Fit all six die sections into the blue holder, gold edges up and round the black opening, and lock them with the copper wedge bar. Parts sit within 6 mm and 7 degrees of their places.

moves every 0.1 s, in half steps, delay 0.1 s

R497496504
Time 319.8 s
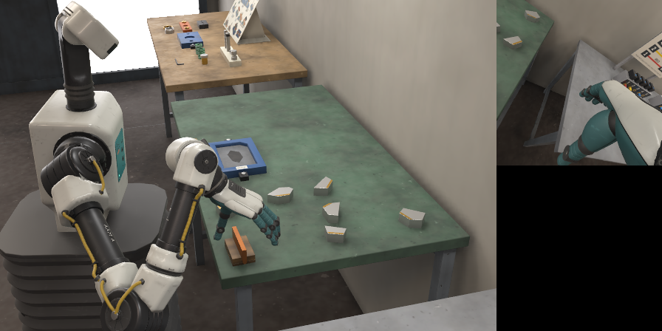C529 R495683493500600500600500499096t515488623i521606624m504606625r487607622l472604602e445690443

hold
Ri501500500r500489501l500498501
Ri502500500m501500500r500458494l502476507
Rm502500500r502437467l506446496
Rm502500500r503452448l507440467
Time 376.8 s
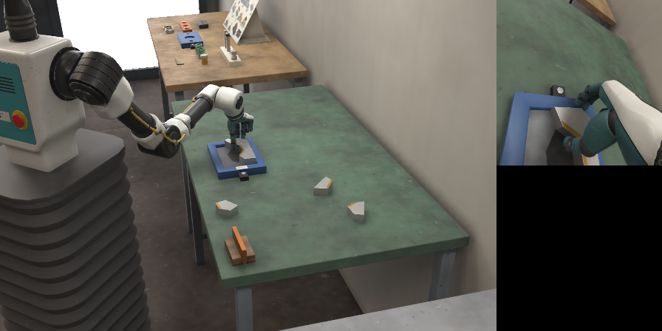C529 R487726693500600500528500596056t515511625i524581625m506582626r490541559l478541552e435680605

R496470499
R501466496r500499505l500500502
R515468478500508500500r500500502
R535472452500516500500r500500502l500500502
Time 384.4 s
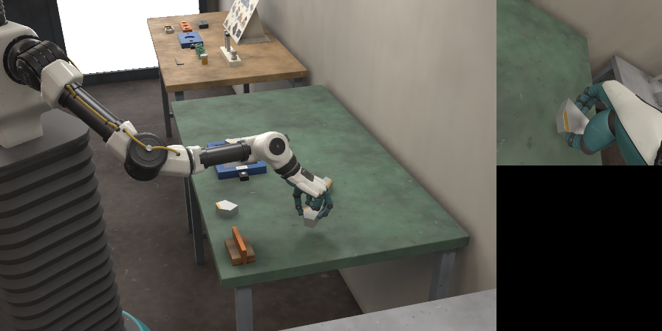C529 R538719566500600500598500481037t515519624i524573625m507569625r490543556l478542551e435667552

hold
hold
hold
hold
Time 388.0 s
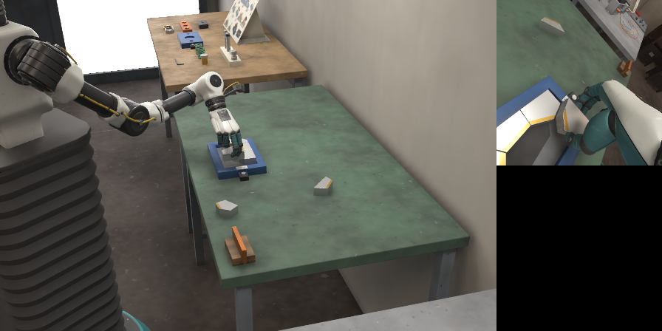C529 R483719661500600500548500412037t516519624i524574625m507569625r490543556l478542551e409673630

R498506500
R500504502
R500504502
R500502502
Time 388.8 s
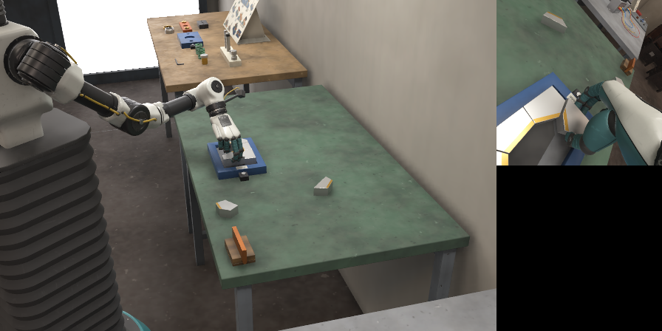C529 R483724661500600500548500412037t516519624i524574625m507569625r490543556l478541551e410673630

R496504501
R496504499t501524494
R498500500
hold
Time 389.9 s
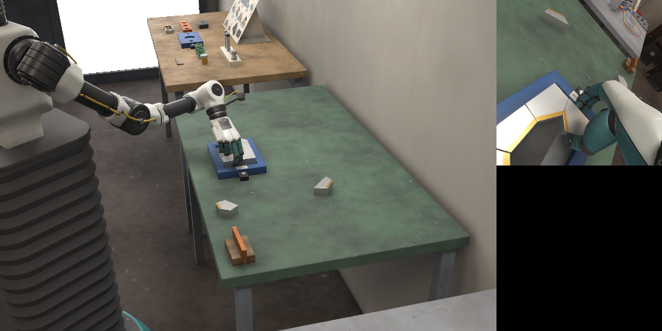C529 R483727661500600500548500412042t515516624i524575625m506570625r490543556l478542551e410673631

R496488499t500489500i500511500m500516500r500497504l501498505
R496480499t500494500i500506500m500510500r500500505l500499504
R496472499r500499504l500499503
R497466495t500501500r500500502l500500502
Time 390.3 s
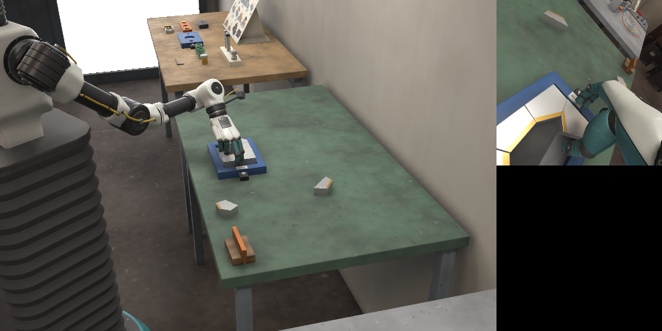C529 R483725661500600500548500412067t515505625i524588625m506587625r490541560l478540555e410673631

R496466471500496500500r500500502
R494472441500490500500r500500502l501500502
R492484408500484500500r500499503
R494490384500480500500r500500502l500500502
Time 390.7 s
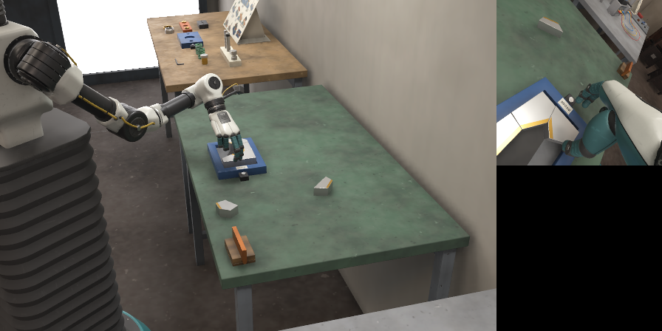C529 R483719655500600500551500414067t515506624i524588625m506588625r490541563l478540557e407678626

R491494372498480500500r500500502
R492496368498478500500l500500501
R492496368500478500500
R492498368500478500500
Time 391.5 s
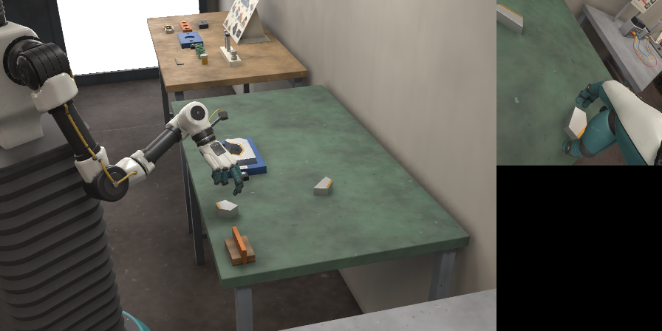C529 R480720600500600500576500434067t515506624i524588625m506588625r490540566l478539559e401694565

R496520483500498500500
hold
hold
hold
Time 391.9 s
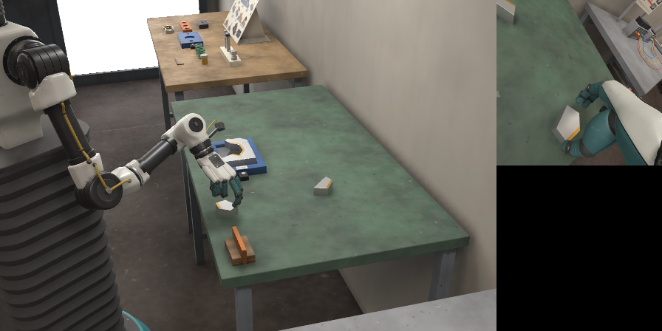C529 R480724596500600501577501436067t515506624i524588625m506588625r490540566l478539559e400694561

hold
R502498502
R502498502
hold
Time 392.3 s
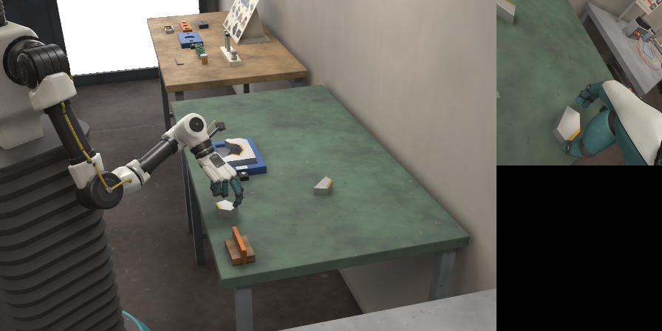C529 R480724596500600501577501436067t515506624i524588625m506588625r490540566l478539559e401694561

hold
R500506502
R498516502
R498522502
R498524502498500500500
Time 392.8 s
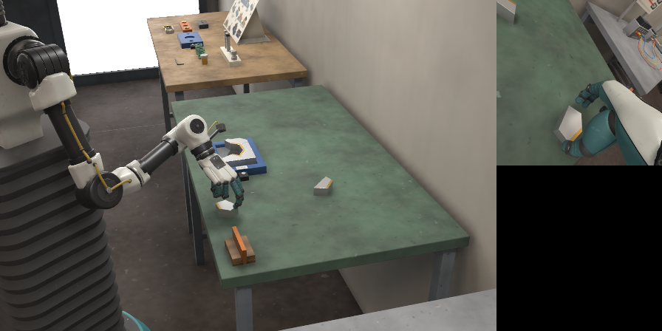C529 R480726596500600501577501436067t515506624i524588625m506588625r490540566l478539559e400694561

R500518502
R498512502
R500504502
hold
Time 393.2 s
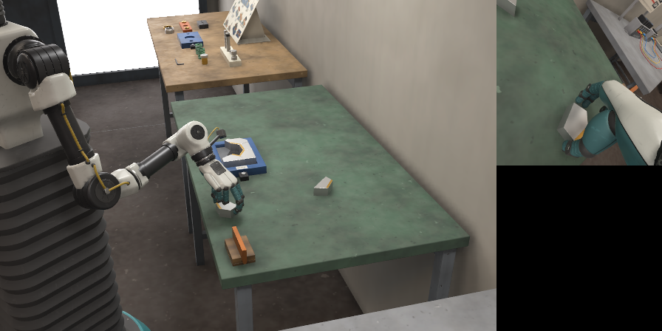C529 R480730596500600500577500436067t515506624i524588625m506588625r490540566l478539559e398695562

hold
hold
Rt500505500i500495500m500495500
hold
Ri500495500m500495500
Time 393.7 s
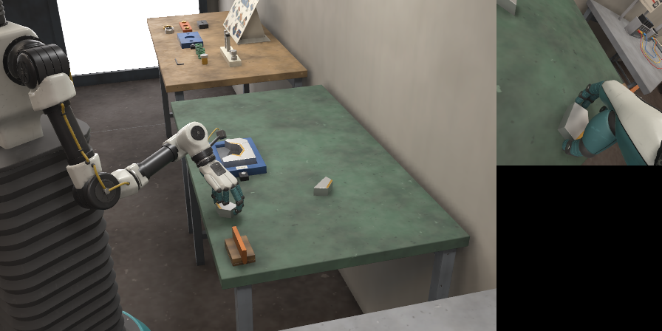C529 R480731596500600500577500436061t515508625i524585625m506585626r490540566l478539559e398695563

Rt500504500i500495500m500495500
Rt500504500i500495500m500495500
Rt500499500i500499500m500498500
Rt500507500i500497500m500497499r500500499
Rt501516498i499493499m500493498r500500497l501500497
Rt501523497i499490499m500490498
Rt501521497i499490499m499490498r500500497
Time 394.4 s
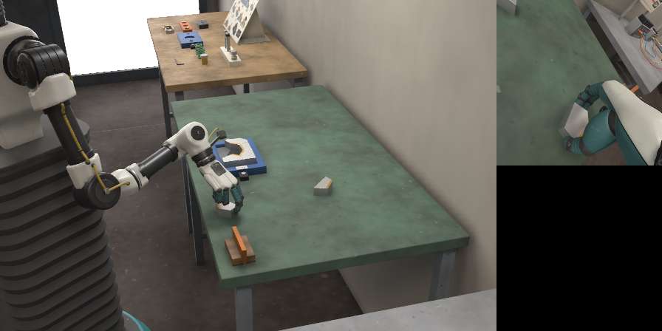C529 R480731596500600500577500436052t516513625i524580625m507580625r490540565l479539559e398695563

Rt500522496i499487498m499487497r500500497l501500498
Rr500500497l501500498
Rr500500497l500500498
Ri499488499r500500497l500500498
hold
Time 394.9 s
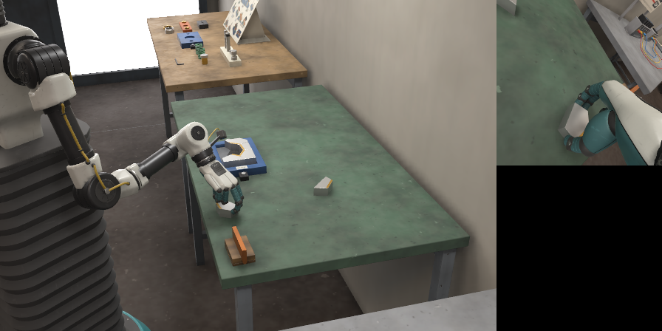C529 R480731596500600500577500436051t516513624i524579625m506579625r490540560l479540554e398695563

Rm500488497r500501498l500501498
R498494500
R498490500
R498478502r499501499l500501499
R500466502
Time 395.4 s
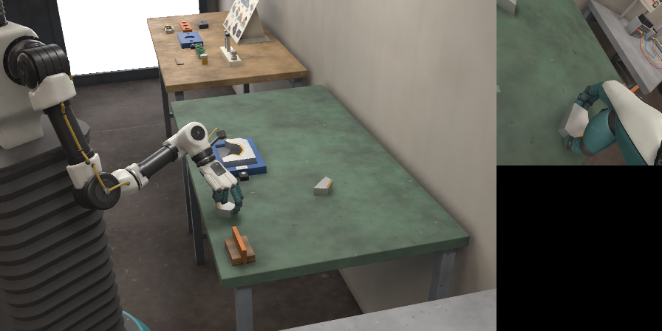C529 R480731596500600500577500436051t515513624i524579625m506579625r490541558l479540552e398695562

R500452502
R500440502r500501499
R498436502
R498446502
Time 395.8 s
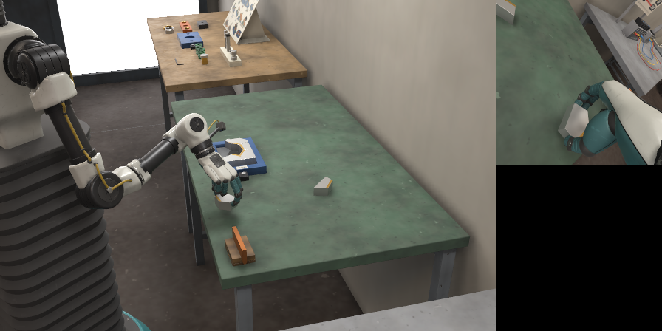C529 R480722596500600500577500436051t515513624i524579625m506579625r490542557l478541551e401694561

R498464502
R500480502
hold
R498494502
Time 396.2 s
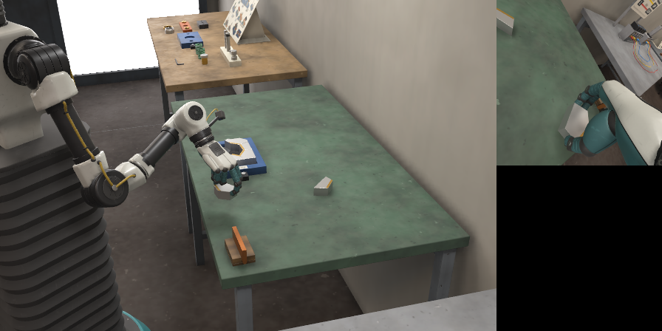C529 R480715596500600500577500436051t515513624i524579625m506579625r490542556l478541551e404692561

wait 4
R496494501
Rt502523496r500501499
R498494502
hold
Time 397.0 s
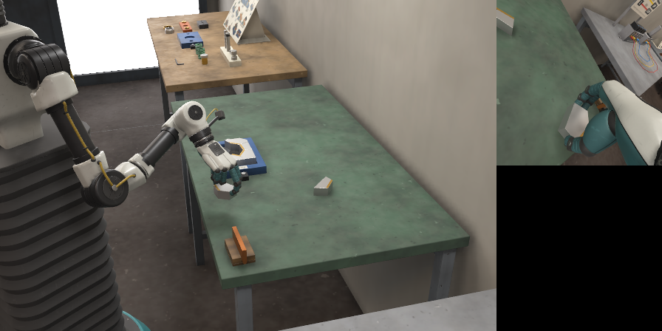C529 R480715596500600500577500436051t515513624i524579626m506579625r490543556l478541551e404693561

hold
B506503504
B516507510
B527512516
B535516522
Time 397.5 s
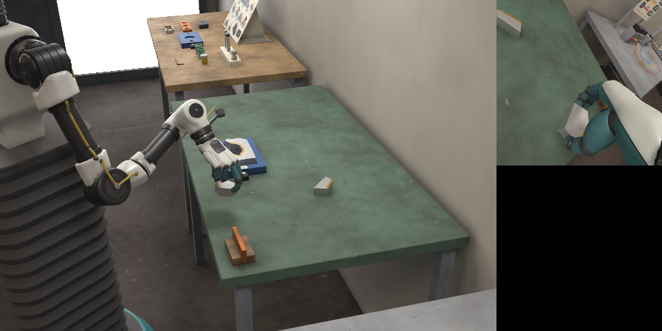C529 R481715602500600500578500437051t515513624i524579626m506579625r490543556l478541551e406693565

B540519525
B542519527
B541519526
B536516522
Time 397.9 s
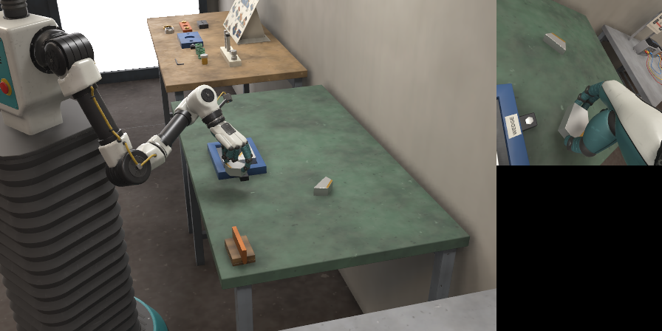C529 R488715633500600500582500443051t515513624i524579626m506579625r490543556l478541551e414693588

B528512517
B518508512
hold
hold
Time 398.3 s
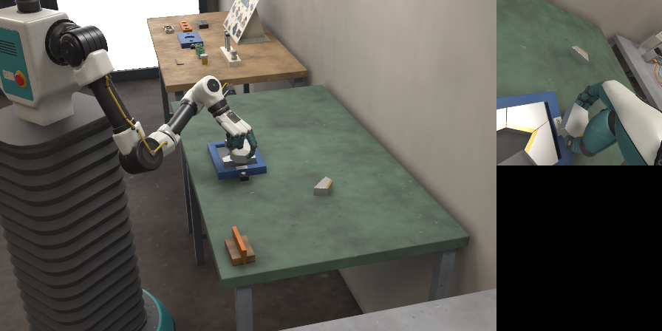C529 R491715651500600499585500447051t515513624i524579626m506579625r490543556l478541551e420692603

hold
hold
hold
hold
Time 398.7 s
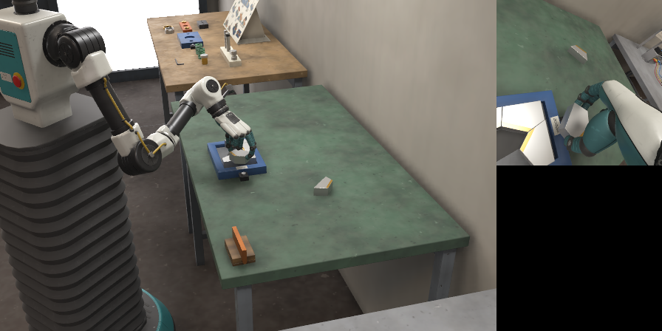C529 R490715649500600500585500447051t515513624i524579626m506579625r490543556l478541551e420692604

hold
hold
hold
R493494507500486500500
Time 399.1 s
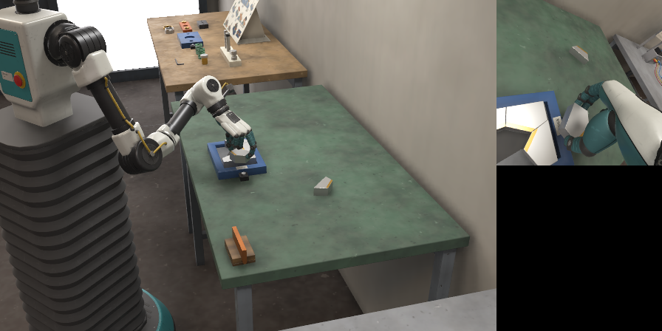C529 R490715650500600500585500447051t515513624i524579626m506579625r490543556l478541551e420693604

R490494517500470500500
R484494528500452500500
R481494538500436500500
R478494545502422500500
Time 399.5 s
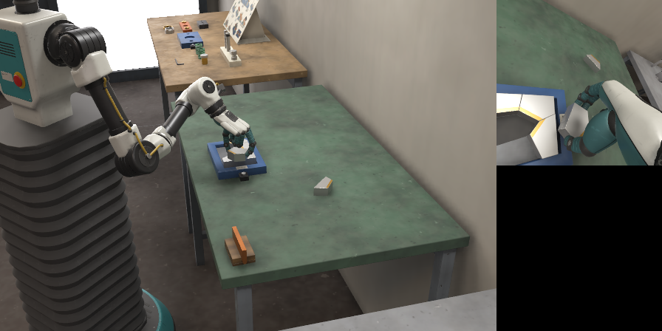C529 R488715654500600500596500471051t515513624i524579626m506579625r490543556l478541551e418693601

R477494547502416500500t503523496m499489498
R475494549502414500500
R475494549500414498500
R475494549500414500500
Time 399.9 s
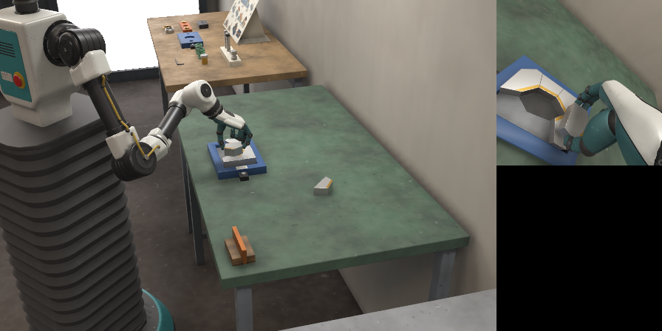C529 R484715663500600499595500532051t516513624i523579626m506579626r490543556l478541551e418690592

R477494551502412500500
R477494551502412500500
R475494551502412500500
R475494551502412502500
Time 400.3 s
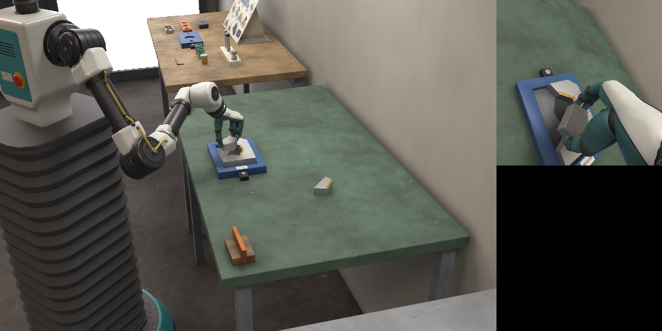C529 R479715674501600499557500582051t516513624i523579626m506579626r490543556l478541551e425684585

R477494549502414502500t500523496m500489497
R479496548502420500500
R480498544502428500500
R483504534500446502500
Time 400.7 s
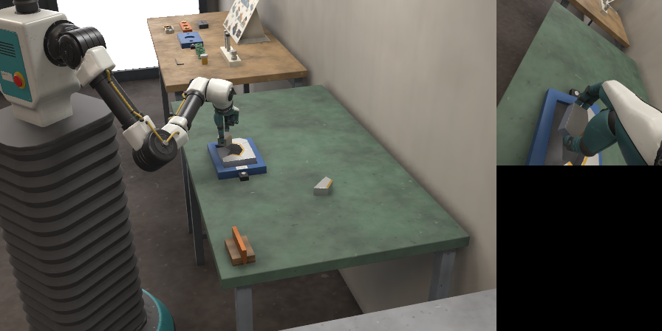C529 R475716683501600500501500600051t515513624i523579626m506579626r490543556l478541551e433682592

R489508523500464502500
R492504511502482500500
hold
R496494497500500500500
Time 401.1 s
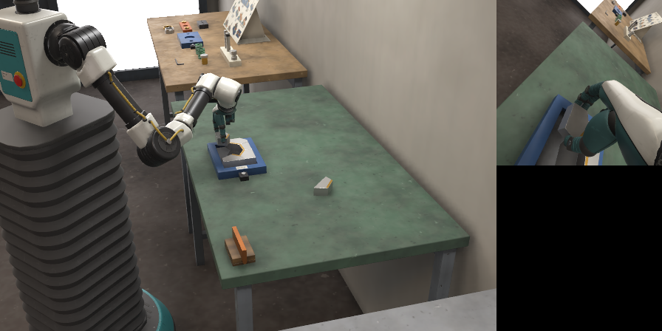C529 R473718688500600500478500598051t515513624i523579626m506579626r490543556l478541551e434685602

hold
hold
hold
R497498504500502498500
R495500503501504494500
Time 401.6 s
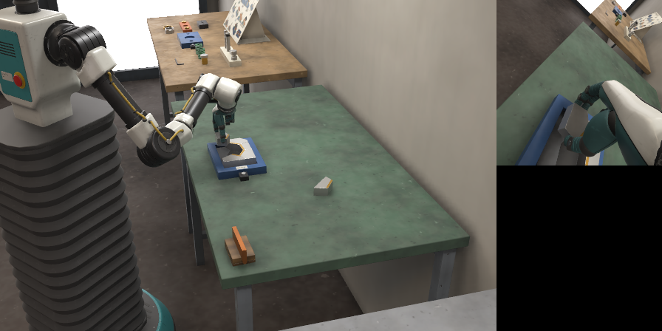C529 R473718687500600500478500598051t515513624i523579626m506579626r490543556l478541551e434684602

R496504501
R496504499
R498506500
R498506502
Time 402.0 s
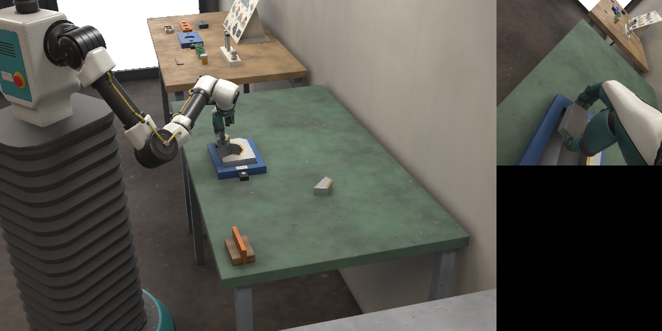C529 R473720687502600501480500598051t515513624i523579626m506579626r490543556l478541551e432686602

R500506502
R500506502
R500504502
R498504502
